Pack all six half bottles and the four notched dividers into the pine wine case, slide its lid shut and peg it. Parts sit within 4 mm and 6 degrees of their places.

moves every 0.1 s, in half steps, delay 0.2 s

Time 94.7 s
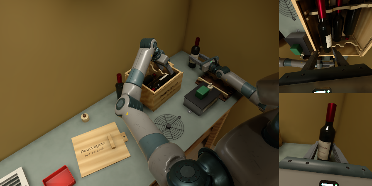C548 R598724546446508584584500554059e675712414 L542702478544586526431514571063e489673384

hold
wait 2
R500490496500500500500 L495492492504502501523e501506498
R498482495 L488482487507502505500
R494468493500498496500e500494506 L474468477516506508500
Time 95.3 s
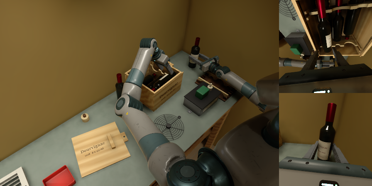C548 R598724546446508584584500554059e675712414 L542702478544586526431514571081e489673384

R485452488499496491500e501490509 L463454469523508513500
R474438479502494484500e505482515 L451444460530512518500
R460436472500490477500e507476520 L443436454534516522500
R451440466501486468500 L440436455536518524500
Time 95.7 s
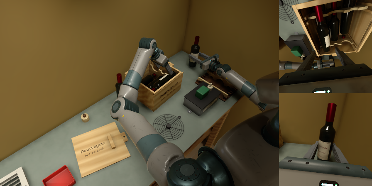C548 R596718544445514582582495556059e676712414 L536694473538585536434498575086e481674380

R443446463501482464500 L440436455536520524500
R439450459502480460500 L441438458533520526500
R437452458502480460500 L440440460532520527500
R435452458502480460500 L442442461531520531500
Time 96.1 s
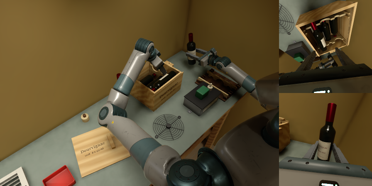C548 R586710539441526576573478564059e678706419 L526684467530581550446472579086e469673372

R433452457502478460500 L442444462529520530500
R433452457504476461500 L445448464528520532500
R433452457504476461500 L445450466526520532500
R433454457505476464500 L446456468526522533500
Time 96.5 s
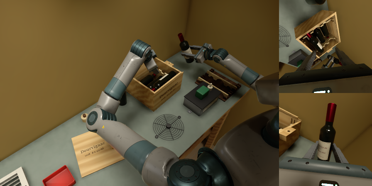C548 R576704533440538570560463571059e676697427 L517676461523577559460452578086e459670364

R431456456505476464500 L448458469526522533500
R429458457507474464500 L449462472525520535500
R427458457507474464500 L449464472525520535500
R427460457507474464500 L450468474525520535500
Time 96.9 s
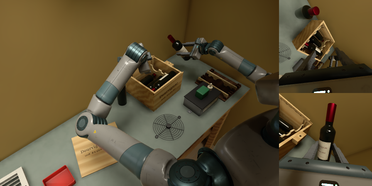C548 R563697525441551562536448578059e671687435 L507668456515570569484432572086e451667357

R427462457507474464500 L452472475523522535500
R429464457509472465500 L453478478522522536500
R427468457509472465500 L455482478522520536500
R427472457509472465500 L457486479522520536500
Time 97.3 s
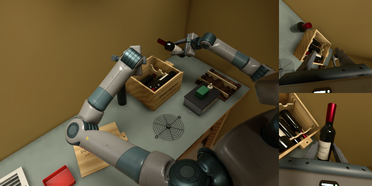C548 R552692520443560556514440579059e660678441 L500664453510564576505423564086e444665348

R427474457509472465500 L458490482522520536500
R425480456508472467500 L458494482522522536500e468506434
R427484457508472467500 L459498484524522537500e470506433
R427492457507474464500 L459502484525522535500
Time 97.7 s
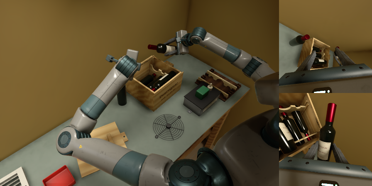C548 R538688512449570549485436575059e648670446 L491663450507554584533419549086e439665338

R429498457507474464500 L463506486525522535500
R429508456507474464500 L465512486523522535500
R431516456507476464500 L465516486522524536500
R439524459507480466500 L466524487523524535500
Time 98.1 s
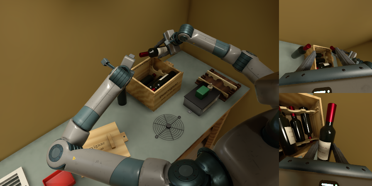C548 R526689506457578545463439570059e633662448 L485664448508544589552422534086e434667325

R447524465507484471500 L466528489523524535500
R463520473504488478500 L468534490524524533500
R476514480504492484500 L469538490526524533500
L473546492526524533500e491504441
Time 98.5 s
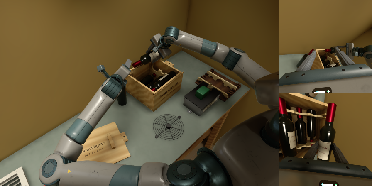C548 R516694500467583544445445563059e618658447 L479669447513534593571432515086e431670313

L475552493524526533500e492500448
R503494497 L475558493525526531500e492492458
L477564493523526528500
L479566494522524526500
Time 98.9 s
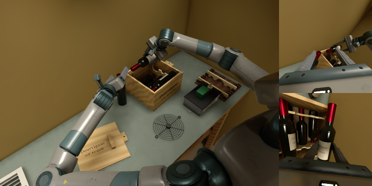C548 R515696499469584544442447561059e616657446 L474678446522524595584446495086e429670303

L478566496520524525500
L480568497520524525500
L480570497521524523500
L481578495519524522500e499470542
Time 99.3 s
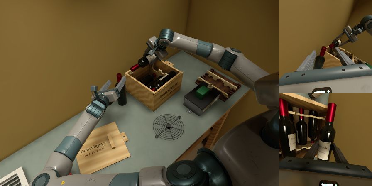C548 R515696499469584544442447561059e616658446 L469691446534515593589463474086e428665301

L483586494519526522500e506496552
L486598492519528522500e513522554
L488608493519528522500e520534565
L488612493520528521500e527540581
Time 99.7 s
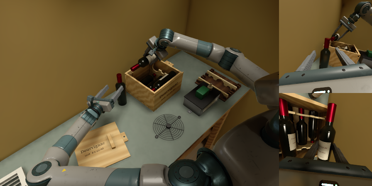C548 R515696499469584544442447561059e616658446 L465704445544510589588477459086e428662307

L487612495518528520500e534540597
L489598496517524517500e538542592
L491582496513520516500e539548583
L495560496511514511500
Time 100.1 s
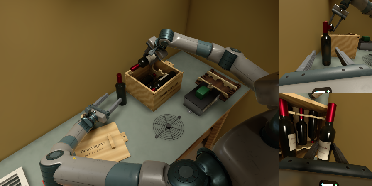C548 R515696499469584544442447561059e616658446 L462726445559506581581494441086e433668321

L497540497508510507500
L501520496
hold
hold
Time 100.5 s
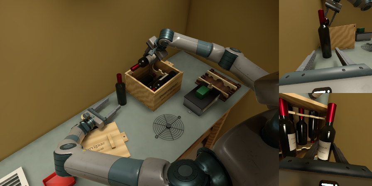C548 R515696499469584544442447561059e616658446 L461733444563505577577500436086e437675328

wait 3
R505494498 L504496501
R506496500
L506496502
L504496500
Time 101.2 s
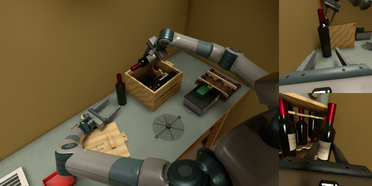C548 R515696499469584544442447561059e616658446 L461733444563505577577500437086e437675329

hold
hold
R503496497
R505500498
R507514498
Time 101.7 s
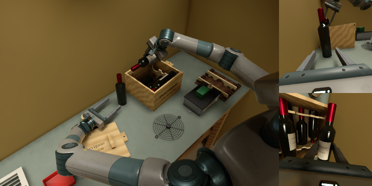C548 R515696499469584544442447561059e616658446 L461733445563505577577500437086e437675329

R507528498500498500500
R508548497
R507564498
R505576498
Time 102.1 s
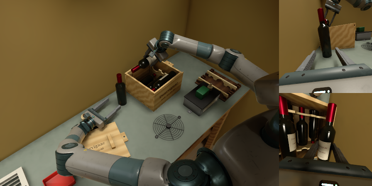C548 R515701500469584544441447561059e617660446 L461733445563505577577500437086e437675329

R505578498
R506572496
R504558495
R505544498
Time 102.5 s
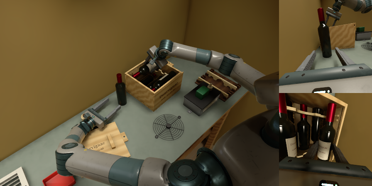C548 R516717500469585543441447561059e618668444 L461733445563505577577500437086e437675329

R503528497
R503518497
R503506497
R503500497
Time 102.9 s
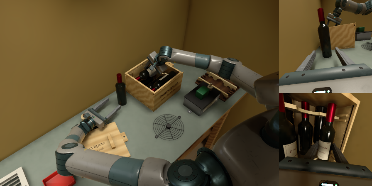C548 R516723500469585544441447561059e618671443 L461733445563505577577500437086e437675329

hold
R503494497
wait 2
R503496499500500500510 L506496500
R503496497500500500505 L510496506
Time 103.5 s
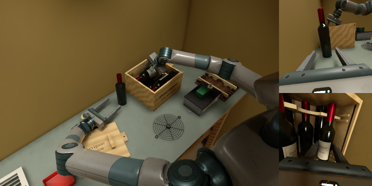C548 R516723500469585544441447561059e618672443 L461733445563505577577500437086e437675329

R503500497 L520498514
L527500525
R505496498 L538500536e520504542
R507490494 L543500544e525500552
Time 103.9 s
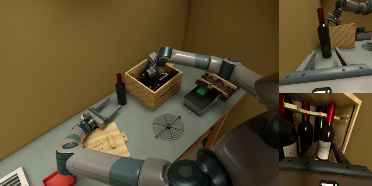C548 R516723499469585544441447561064e618672443 L464733447563505577577500437086e438675331

R512478490 L546500548
R516464487 L544500547
R516444487 L539500539
R514428486 L532498529
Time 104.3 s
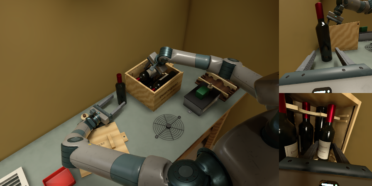C548 R517720498469585544441447561064e619671444 L471734455563505577577500437086e442675338

R511420487 L521498519
R509420493 L513498511499500502460
R506434496e492472505 L507498505500500500460
R503450497 L506498502500500500460
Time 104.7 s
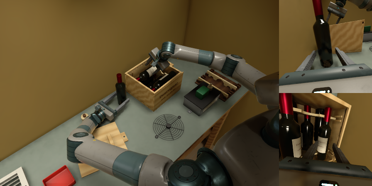C548 R518710497469584544441447561064e621665446 L474734459563505577577500437082e444676342

R503472497 L504498501500500500490
R503486499 L504498501500500500490
L504498501500500500490
hold
